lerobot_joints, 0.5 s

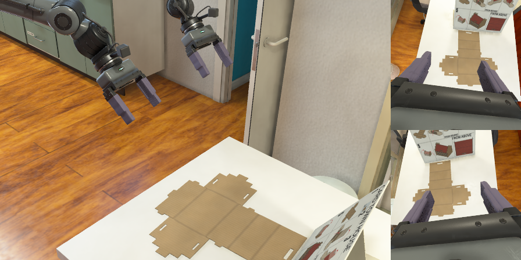R joints 89 40 -101 79 -37 -21 -66, 743 -234 402, 71 11 -69, 15 -99 0, 94. L joints 97 18 -112 78 -47 -29 -35, 720 84 403, 72 -2 -69, -3 -100 0, 94. Torso joints 760. Base. Camera 1488 -901 987, -55 64 -54, 75 66 3
{"right_j1.pos": 89.2, "right_j2.pos": 39.8, "right_j3.pos": -101.2, "right_j4.pos": 79.2, "right_j5.pos": -37.0, "right_j6.pos": -20.5, "right_j7.pos": -66.2, "right_grip.pos": 100, "left_j1.pos": 96.6, "left_j2.pos": 17.8, "left_j3.pos": -112.0, "left_j4.pos": 78.0, "left_j5.pos": -46.6, "left_j6.pos": -29.1, "left_j7.pos": -35.2, "left_grip.pos": 100, "t1.pos": 759.9, "forward.pos": 0.0, "left.pos": 0.0, "turn_left.pos": 0.0}

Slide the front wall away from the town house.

{"right_j1.pos": 88.8, "right_j2.pos": 39.9, "right_j3.pos": -101.0, "right_j4.pos": 79.2, "right_j5.pos": -36.8, "right_j6.pos": -20.7, "right_j7.pos": -66.5, "right_grip.pos": 100, "left_j1.pos": 96.4, "left_j2.pos": 17.8, "left_j3.pos": -111.9, "left_j4.pos": 78.0, "left_j5.pos": -46.4, "left_j6.pos": -29.2, "left_j7.pos": -35.4, "left_grip.pos": 100, "t1.pos": 713.4, "forward.pos": 0.0, "left.pos": 0.1, "turn_left.pos": 0.0}
